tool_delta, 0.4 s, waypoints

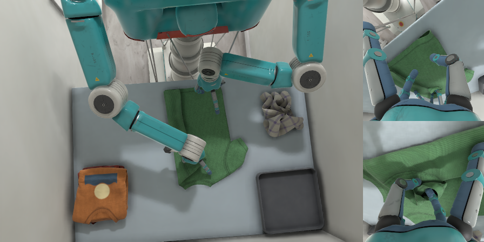R 45 1116 21, 5 100 -7, 75 0 66, 17, tips 0 -15 123, 96 0 108, 0 15 123, -92 0 112. L 104 1063 258, 8 98 -16, 96 -3 28, 38, tips 0 26 123, 96 0 108, 0 -26 123, -96 0 108. Base. Camera 1932, 0 99 13, 100 0 0

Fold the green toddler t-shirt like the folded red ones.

R500500502500500500484t500509501i499500501m500491500r496500496 L500500500500500500499t500500500i500500500m500500500r501500501 B500500500
